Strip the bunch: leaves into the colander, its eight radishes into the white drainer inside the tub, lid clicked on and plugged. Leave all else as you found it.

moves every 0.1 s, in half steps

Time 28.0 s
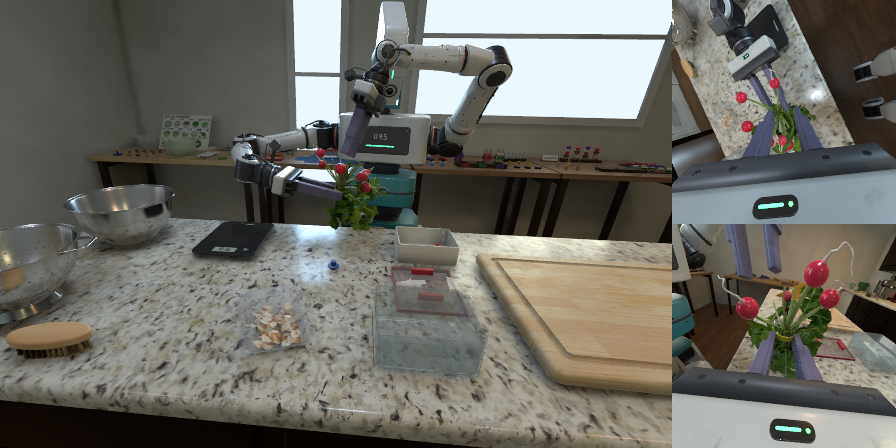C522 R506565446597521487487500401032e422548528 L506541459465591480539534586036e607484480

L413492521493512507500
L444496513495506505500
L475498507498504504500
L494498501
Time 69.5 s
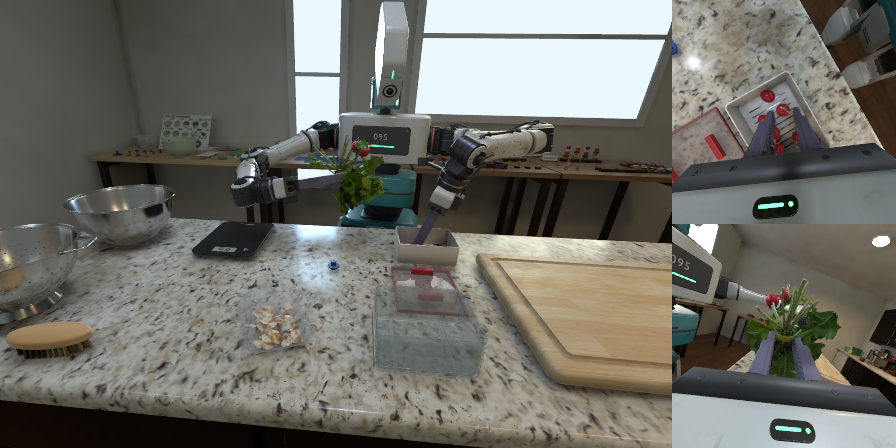C522 R507553446598482500496478402032e431559519 L559594437476594522547491588034e638529464

R500504498515528496500 L500426500
R500506500517532496500 L500436502
R498506500517532496500 L498454502500498500509
R498504498517530496500 L488460502499496506500
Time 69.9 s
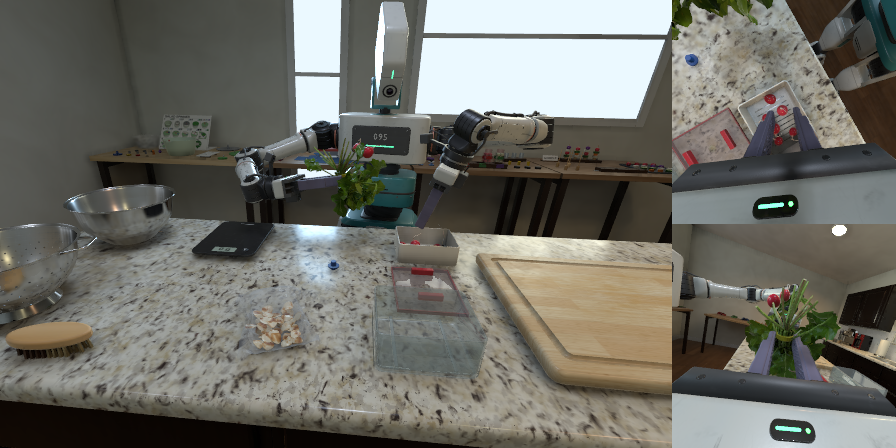C522 R507555446595481474472491404032e422561533 L559581438475594522546492588034e638524465

R500504498517528496500 L475458507498492514500
R500504500512524498500 L456438513495484524500e522484515
R498502502508516499500 L437414516494478531500e528480520
R498500500504506499500 L427396519493476537500e528482520
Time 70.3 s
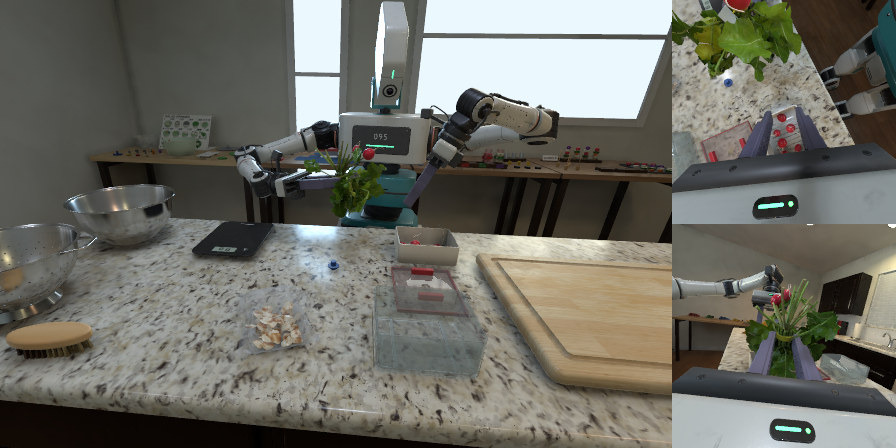C522 R506555446589483458457500410032e418561543 L547565440455588513535503594043e641521467

L425390519493474541500e529484522
R502500500 L429394517493474541500
L435402516495476538500
L450424514496484528500
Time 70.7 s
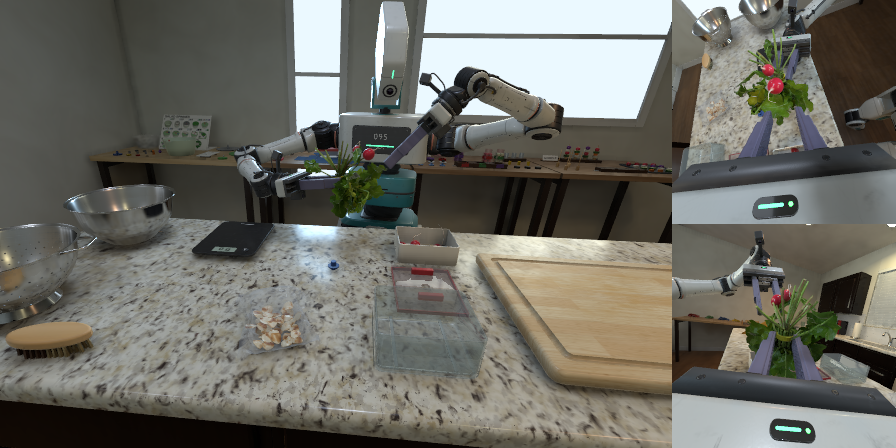C522 R507555446589483458458500409032e418561543 L533542444430572498514515598043e646517471

L469450508498490518500
L486476502499494510500
hold
hold
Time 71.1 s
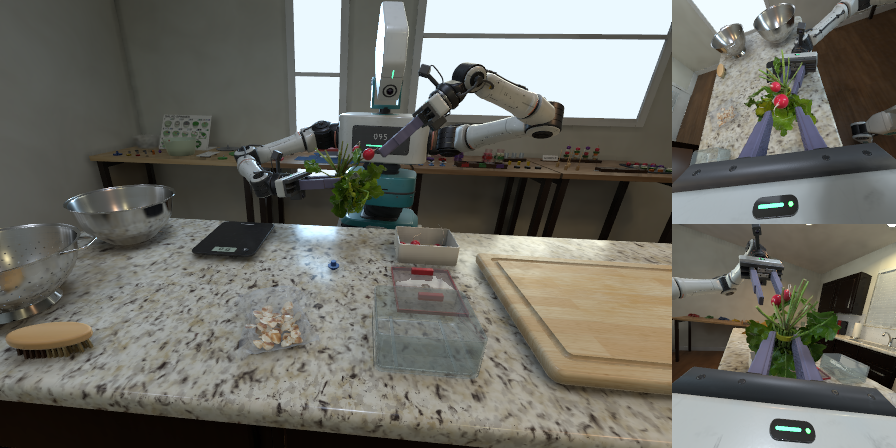C522 R507555446589483458458500409032e418561543 L530538445426567495509517598043e646516472

hold
L490508499
L480514497
L470512498
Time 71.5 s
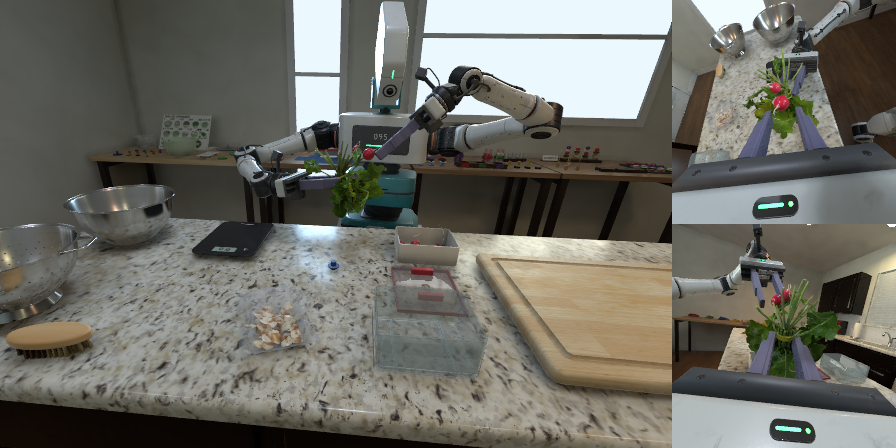C522 R507555445589483458458500409032e418561543 L527540444426567495509517598043e645517471

L466506500500500500496
L469500502
L475496503
L486496502
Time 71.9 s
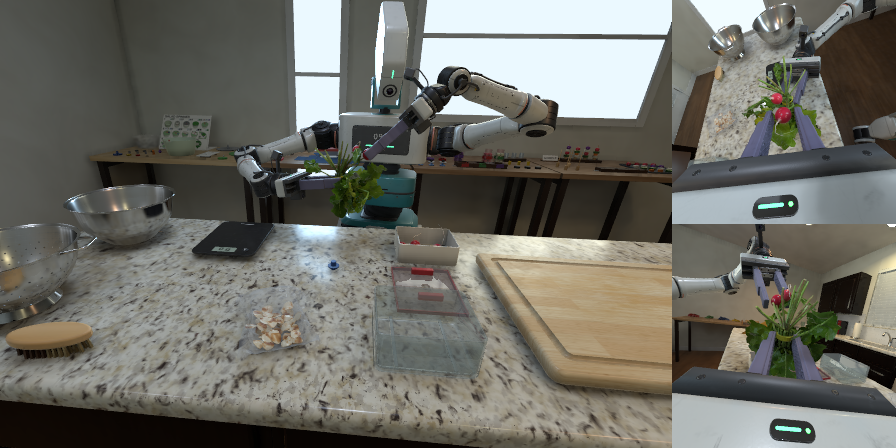C522 R507555445589483458458500409032e418561543 L520540445426567495509517598039e640515468

L496498499500500500496
hold
L500500500500500500496
Le503494504
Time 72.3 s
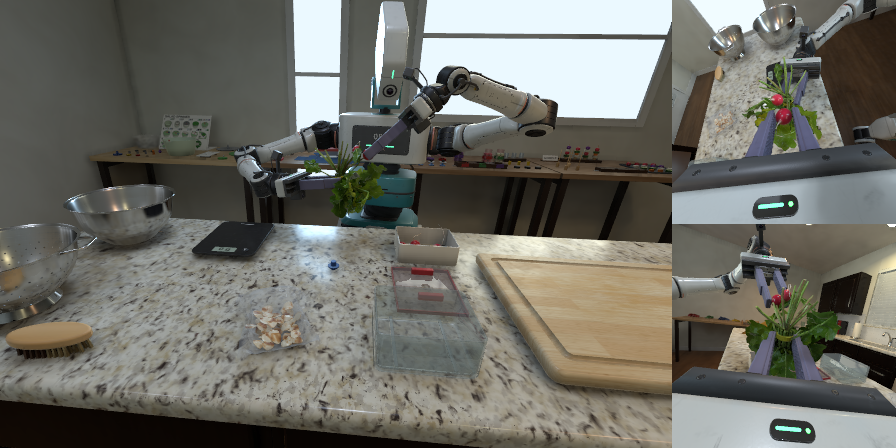C522 R507555445589483458458500409032e418561543 L520540445426568495509517598031e639515468

L500500502500500500496
hold
L500500500500500500496
hold
L502498500500500500496
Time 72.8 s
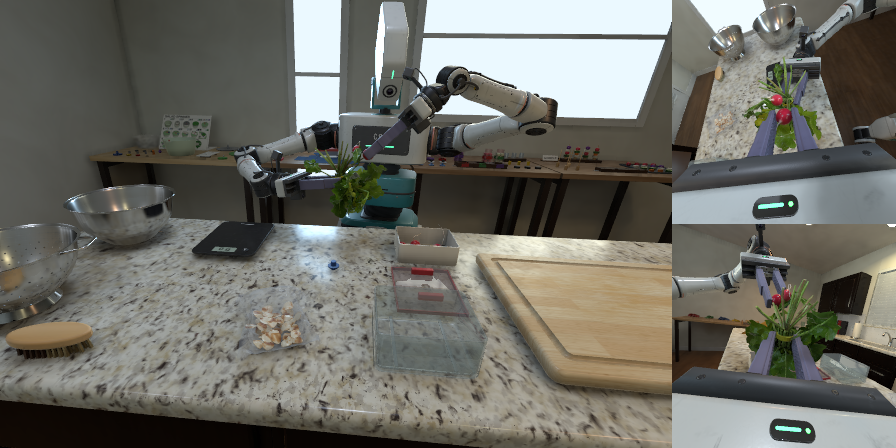C522 R507555445589483458458500409032e418561543 L520540445426568495509517598027e639514468

L512488500
L527482497
R494504497500502500500 L539490491501500496500
L546514486501500490500
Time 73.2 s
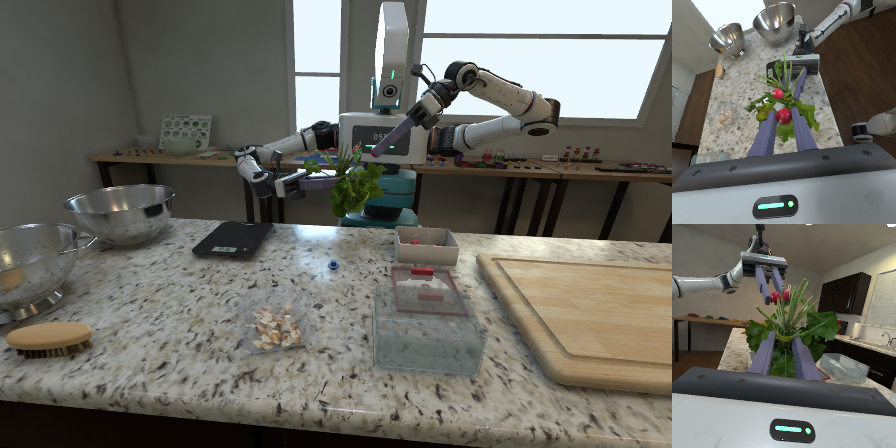C522 R506556445589483458457500410032e418561543 L526538444428569496510516598027e642514470

L549556478502498482500
L554592471505498474500
L559608467506498470500e504516497
L561612465506498470500e502514496
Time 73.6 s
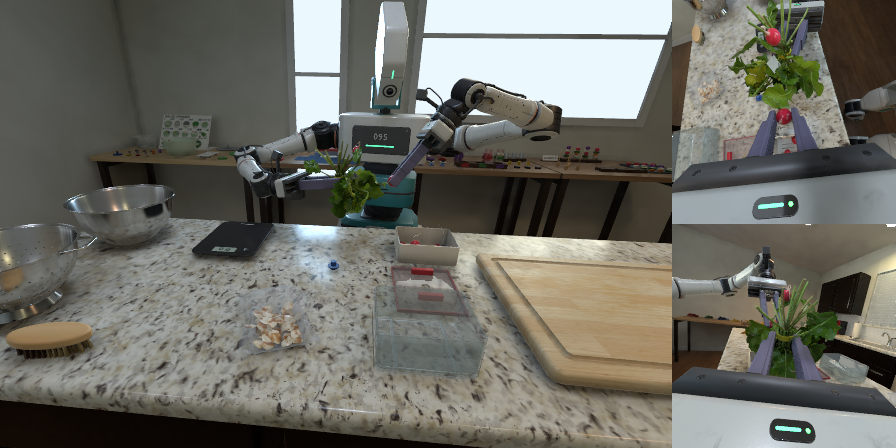C522 R506555445589483458457500410032e418561543 L539558437442582498511511599027e644518470

L559606467505498472500
L554596471505498474500
L541572479503498480500
L526546487502498486500
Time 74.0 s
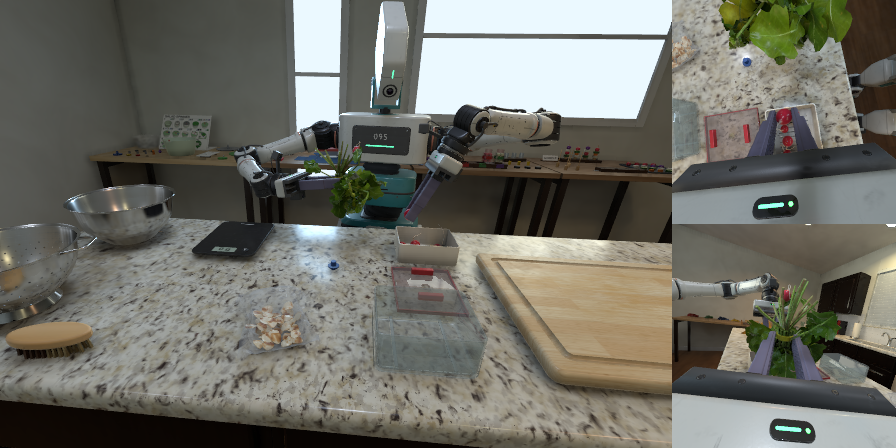C522 R506556445589483458457500410032e418561543 L549577432456590500511505599027e644522468

L513522494
hold
hold
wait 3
L498498502
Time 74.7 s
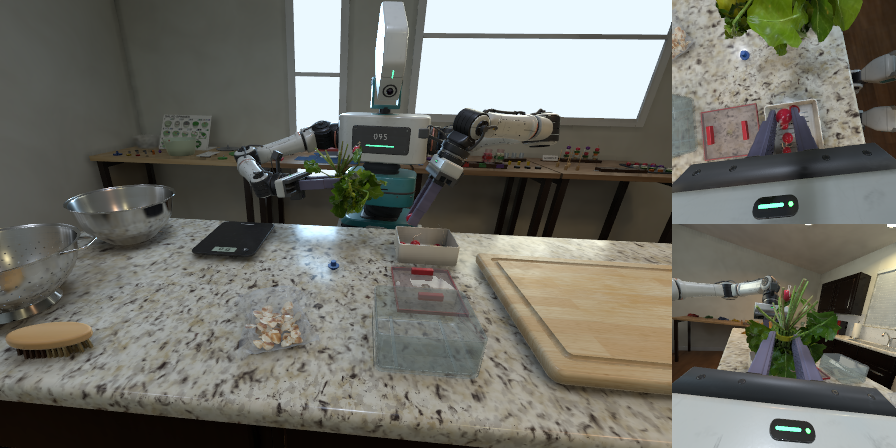C522 R506555445589483458457500410032e418561543 L550579431458591500511505599027e643523468

hold
hold
hold
L498518500
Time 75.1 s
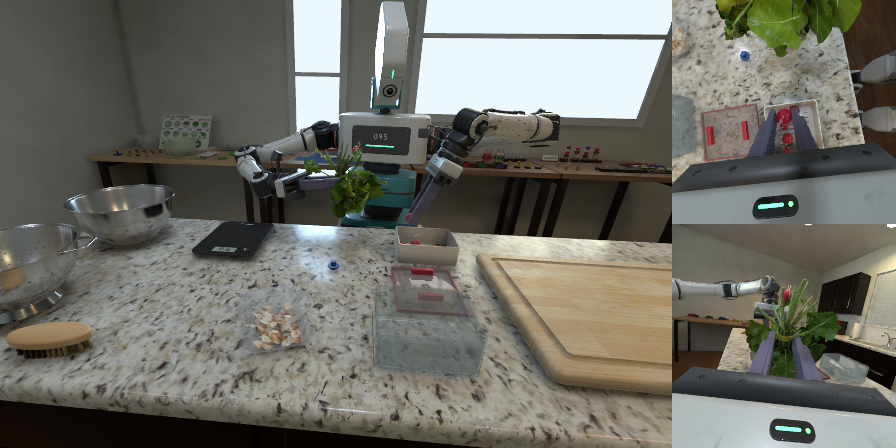C522 R506555445589483458457500410032e418561543 L550579431458591500511505599027e643523468

L496538499
L496558499500500502500
L498568500500500502510e504518499
L500558500500500500508e502514498
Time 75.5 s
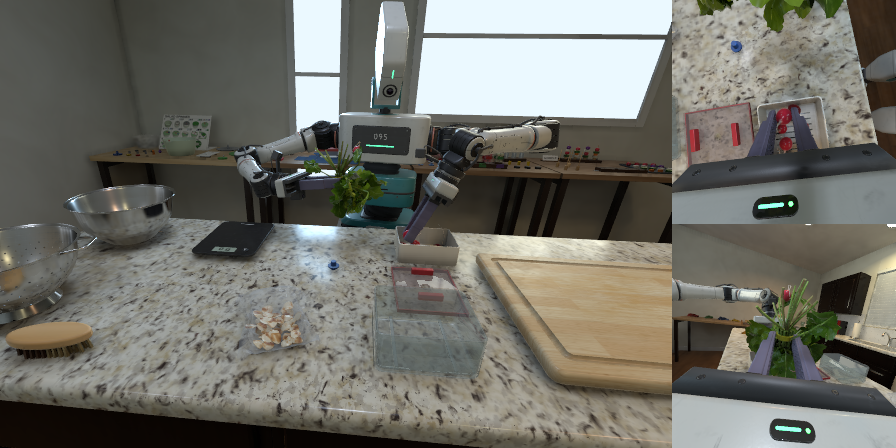C522 R506555445589483458457500410032e418561543 L549592431458591500511505599027e644527467

L500536500
L500518502
hold
hold
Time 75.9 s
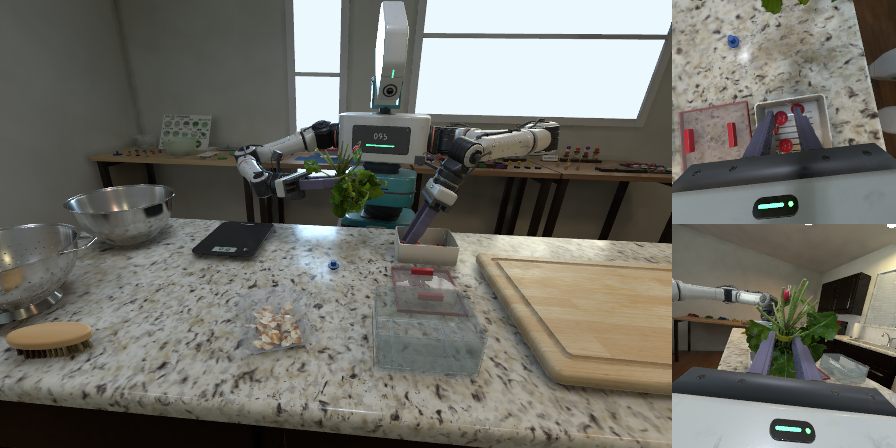C522 R507555445589483458457500410032e418561543 L549595431458591499511506599036e644528467

R500500500
hold
hold
hold
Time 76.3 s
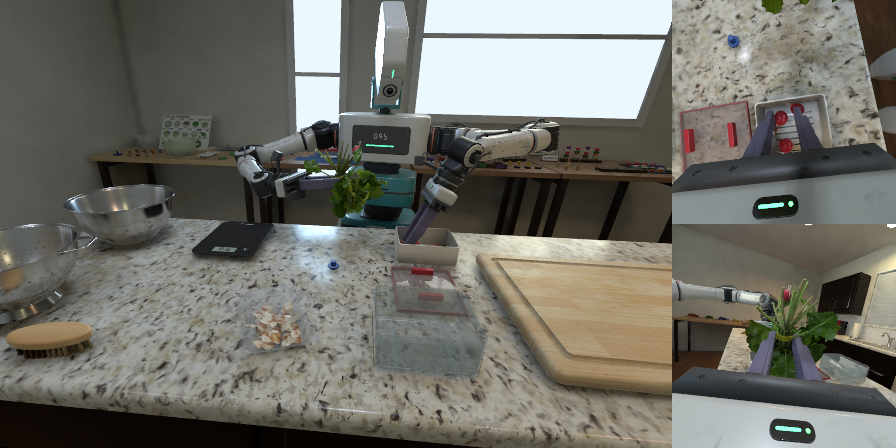C522 R507555446589483458457500410032e418561543 L549595431458591499511506599036e644528467

hold
hold
hold
L499490504
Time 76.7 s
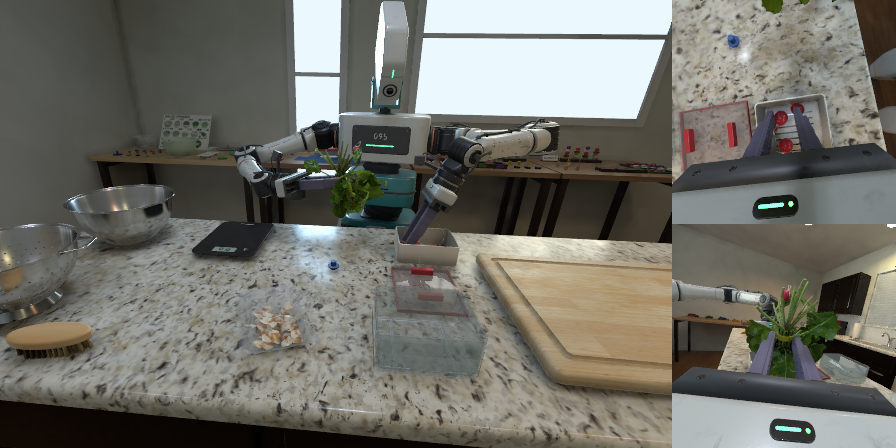C522 R507555446589483458457500410032e418561543 L549595431458591500511505599035e644528467

L499468504
L498434500
L494408503502500500503
L476396511506498501500e478456499
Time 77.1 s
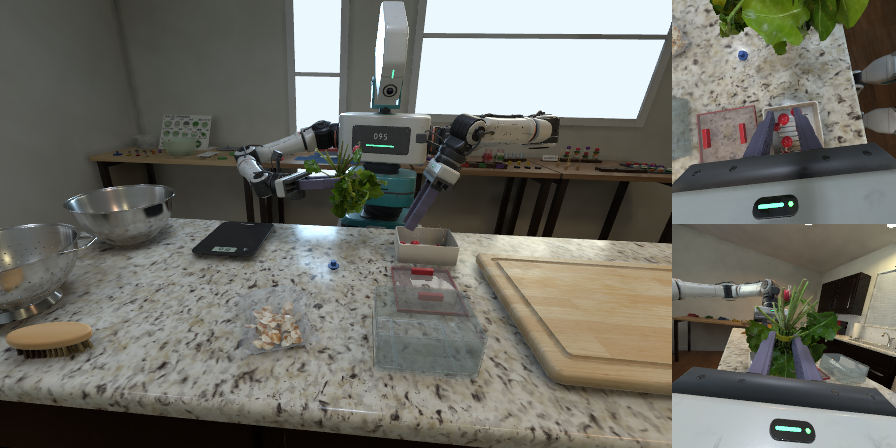C522 R507555445589483458457500410032e418561543 L548579432457591501510504599035e643524467

L459396519508496501500e464450495
L447398523510494501500e453452492
L440400527512494502500e443454491
L438402526512494502500e438454494
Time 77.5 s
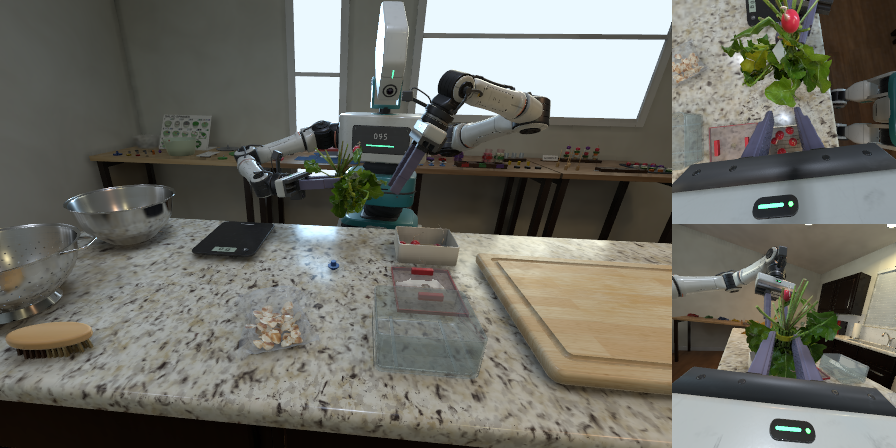C522 R506555445589483458457500410032e418561543 L536556437457590506506496600038e633513466

L438404526512494503500e438454498
L442408527510494503500
L449418524510494501500
L462438517508496501500
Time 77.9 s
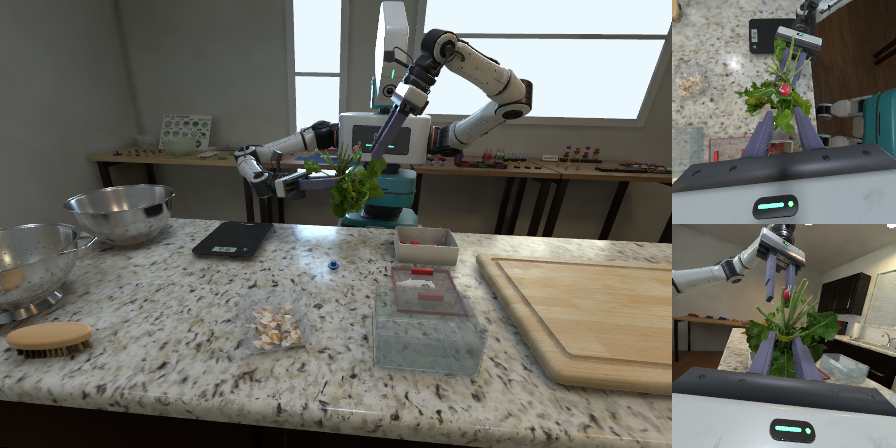C522 R506555446589483458457500410032e418561543 L524537443455589512502488599038e619504466

L475462509504498502500
L487482504502498502500
hold
hold
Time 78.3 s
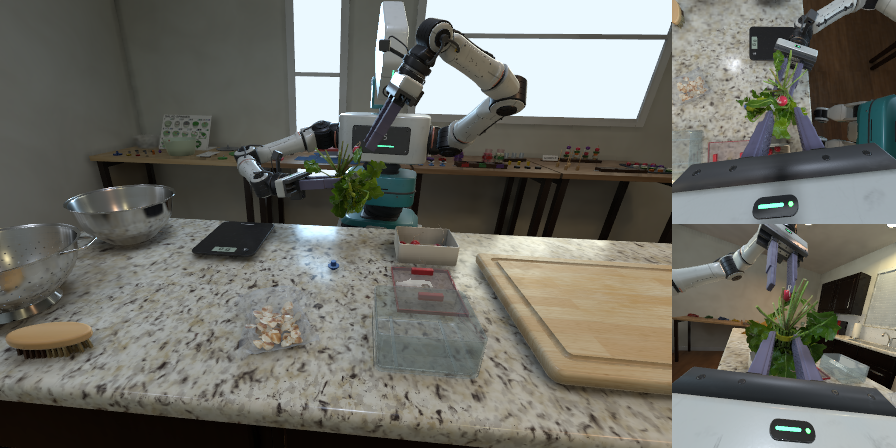C522 R507555445589483458457500410032e418561543 L521533444454588512501487599038e614501466

hold
hold
hold
L502502498
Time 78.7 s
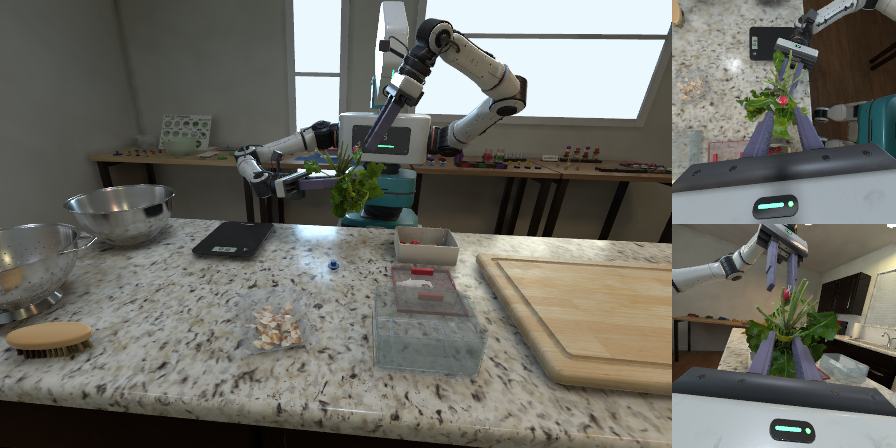C522 R506555445589483458457500410032e418561543 L521533443454588512501487599038e615502466

hold
hold
hold
hold
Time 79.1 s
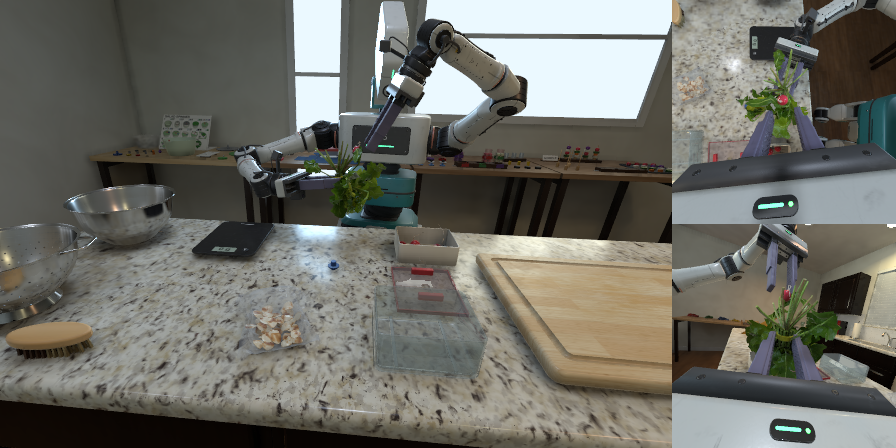C522 R506555445589483458457500410032e418561543 L522533443454588512501487599038e615502466

L494486499
L486478498
L476500501
L471526504500500500496
